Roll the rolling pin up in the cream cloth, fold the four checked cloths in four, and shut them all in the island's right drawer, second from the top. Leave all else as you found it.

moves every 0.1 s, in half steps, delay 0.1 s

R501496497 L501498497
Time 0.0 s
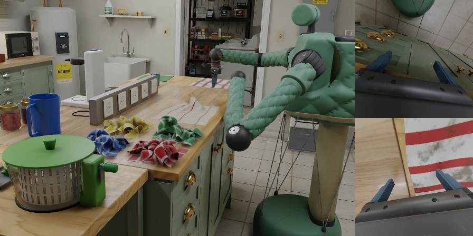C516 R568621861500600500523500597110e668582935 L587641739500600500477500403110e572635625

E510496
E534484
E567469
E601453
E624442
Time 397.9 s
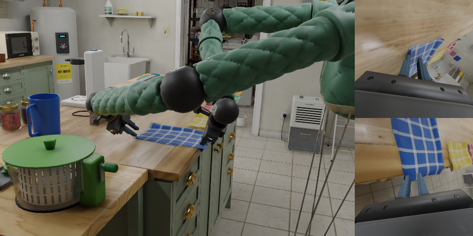C516 R524617565473572564528442577018e540506633 L458617587558565549524429566018e505545465

R510472480500500500503 L483472483500500500503e493490517
R511468477 L483468483
R513466476 L481466483
R509476484 L490478489
hold
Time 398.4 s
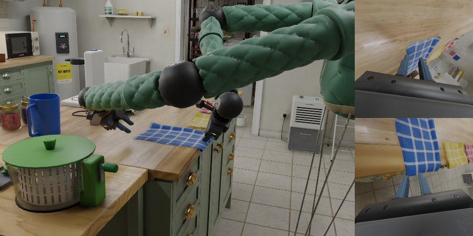C516 R526610558474572564528442577025e539504630 L453611582558565549524429566025e504541463

R503496501
hold
R504496505500498500500e499494498 L504492501498498501500
R516490522500486500500 L511478490494490500500
R527482539501474502504 L520460478491482499504
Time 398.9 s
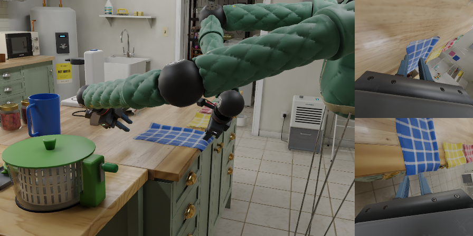C516 R526609558473572563527442577025e539503630 L452609581557566549523430567025e504540463

R535480549499468503500 L527454474489478500500e501474455
R535480549499466503506 L529456475487478498506
R532484548500468500500 L530460477487478498500
R529486545500468500500e515458541 L530464477489478498500
R528488543500466500500e516456539 L532466476489478498500
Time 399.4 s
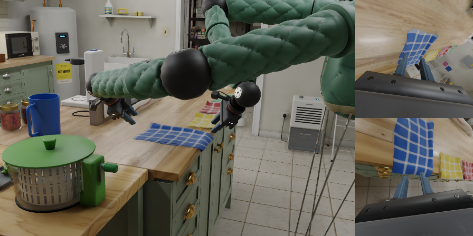C516 R535604572453572551501443582031e543490642 L460598574547571552506438578031e506531444

R527488541501468502503e517460541 L532470476489478498503
R527490541501468502500e519464540 L536472476487478498500
R527492539500468500500e521468541 L539474478487478498500
R525494536500466500500e526486561 L539476480489478500500
R525496536500466500504e534508583 L539480478489478500504
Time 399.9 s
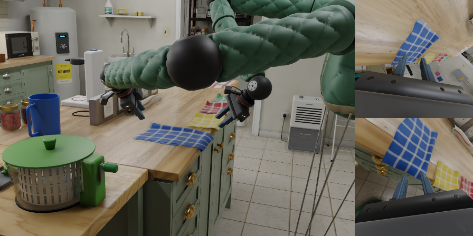C516 R541603581440571536479442579034e546481650 L467592568538576553490446584034e509524433

R523496534500468500500e541518591 L541484479489478498500
R522496532499468503500e546520594 L544488480487478498500
R519498529499466503500e551516596 L544492480487478498500
R518496527501466502503e556516591 L546492481489478500503
R516498528508468504500e549514578 L548500481494478506500
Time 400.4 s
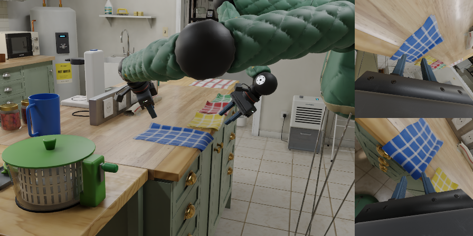C516 R546602590431571514455442568041e560485677 L479590562527582551471456585041e514516420

R516500528515470505500e540516560 L551500482498478513500
R516504528517470507500e540522552 L557504482502480516500
R515508529520470508503e540524554 L561506480504480518503
R513510529520470508500e542522551 L564510482504480518500
R513514529518470508500e541516549 L566512483502480518500
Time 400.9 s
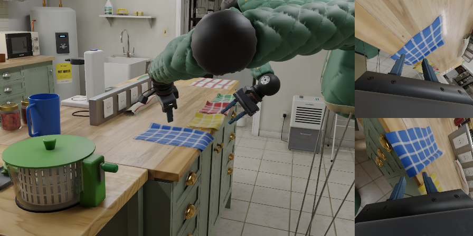C516 R549604597424565505443431543044e570491691 L493591557505583556462450578044e522512408

R515518529517470507500e541516545 L570514481502478518500
R514518527517470507503e550524550 L568516482502478518503
R513520523520470508500e559538559 L568520482504478518500
R512520521520470508500e566546561 L564520483504480518500
R510522516518470508500e564542554 L560522485502480518500e510528492
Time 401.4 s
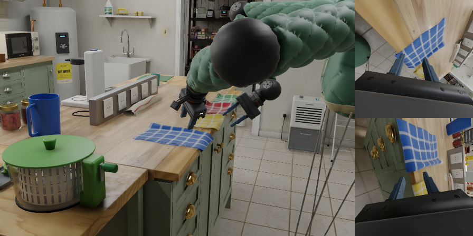C516 R552609603421561495439422517047e581497702 L509596552483581557456442569047e528516401

R507518513518470508503e559530545 L553518488502478518503e515550495
R507522508517470507500e547528532 L543522491502478518500
R506520504515472507500e542524528 L537524491505480520500
R503518501509482514500e549548531 L532522499514486521500
R500518500500494519500e558576530 L529526504523494522500
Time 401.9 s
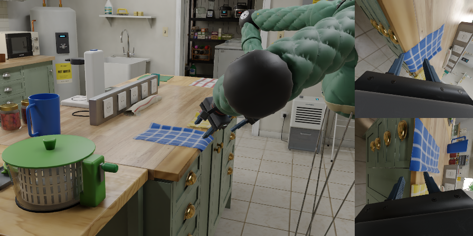C516 R553615605418555483446417489050e598510715 L521603549458572555456431557050e534532398

R498516501495500521500e566586530 L531528508527500522500
R498514501495500521503e563582522 L529532509527500522503
R498516501495500523500e562580518 L527538511527500522500
R496518499495500523504e557578511 L526542512527500522504
R495518498495500521500e556574508 L522544513527500522500
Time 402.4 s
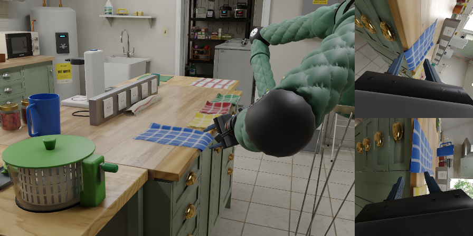C516 R552620605409538481463408492054e614532721 L528613552446547570471412537054e545549394

R495518498495500521500e552572503 L521546516527500522500
R495518498495500523500e548570498 L517548517527500522500
R494518496495500521500e542564493 L515548518526500520500
R497512499496500514500e526540495 L511530513517502513500
Re508514497 L506508504
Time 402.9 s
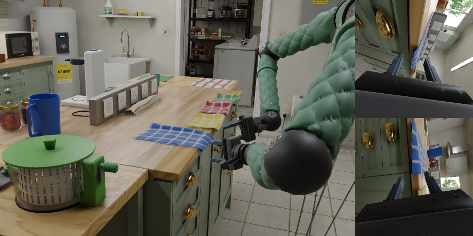C516 R550625604405522480478403495054e625547720 L532624556440522577486403517054e553565396

L502496499501500502500
hold
R499498498 L501498502
R486500496e504510499 L491500512500494500500
R473502495499500498497e509518497 L482502521497490499496
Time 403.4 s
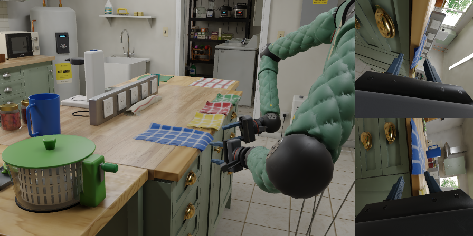C516 R549625604404521480479402495054e626549720 L532625556440521577487402516054e555567397

R467504497e498514494 L476502528497488499500
R465504498501500497500 L476502528497488499493
R464504494 L477504525497488499500
R466502493501500497497 L477502525499488498500
R466504495 L479502524499488498500
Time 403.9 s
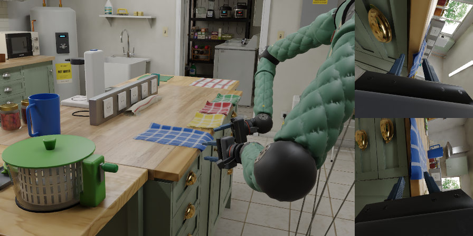C516 R539627603405523480477403495048e623552718 L525626564432523569484403516047e551574407

R468502494499500498491 L481502524497488499490
R482498496 L488500515
R496494499502500499491 L498494505500498500492
R504492501502500499500 L504492499500500500500
R506492500500500500490e492490501 L506492498499500498491
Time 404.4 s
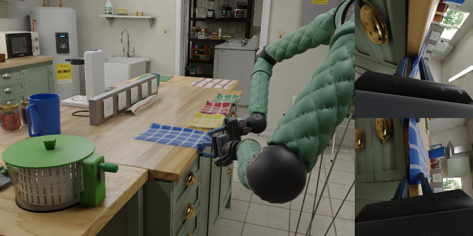C516 R534627602405525480476403495030e621551717 L522626567428524565482403516029e549578411

R504492499499500498500e492490501 L504492499
R502492499501500497490e494492500 L502492499500500500490
R502494499502500499490e496496501 L502494499498500501492
R504498501499500498493e496496499 L502496499497500499496
R504498499499500498500 L502494499
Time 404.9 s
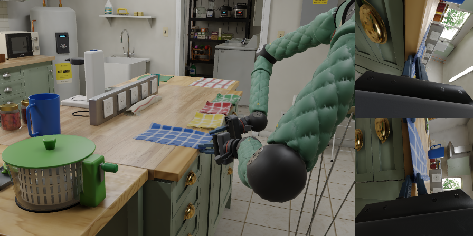C516 R535625602405525480476403494012e620550717 L522625567428525565481403517012e549577411

R504498499 L502492499
L504498499500500500503
hold
hold
L502498499500500500495
hold
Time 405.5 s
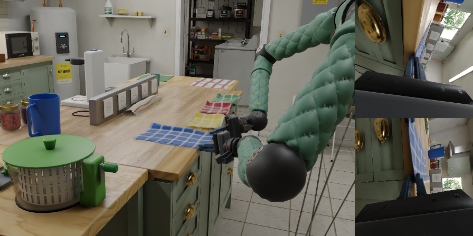C516 R535624602405525480475403495012e620549717 L522624567428525565481403517004e549577411

hold
hold
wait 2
R506498498
R508496497
hold
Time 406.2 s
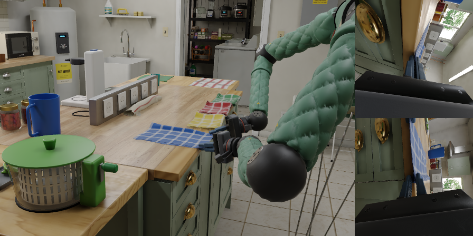C516 R535624602405525480475403495012e620549717 L522624567428524565482403516003e549577411

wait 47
R502496499
R501494497500500500512
R499492498
R499490498
R503492497
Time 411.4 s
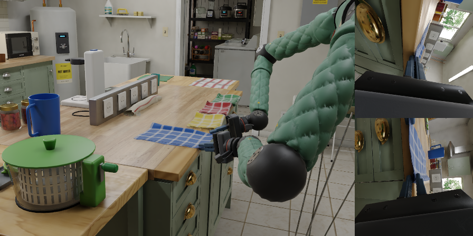C516 R535623602405525480475403495023e620549717 L522624567428524565482403516003e549577411

R508494497
R510494499
R510494499500500500492
R508498497
R506502498500500500485
